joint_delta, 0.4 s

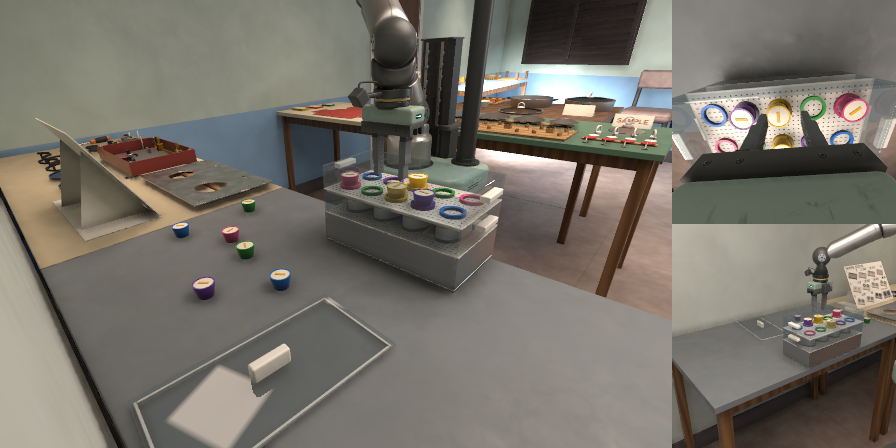R joints 5 28 45 97 -22 64 47, 487 250 193, 0 0 -100, 1 -100 0, 47. Torso joints 472. Base. Camera 1042 649 405, -64 -64 -43, -69 72 -4

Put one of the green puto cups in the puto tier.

R578532489407492563388508 T499 B500500500
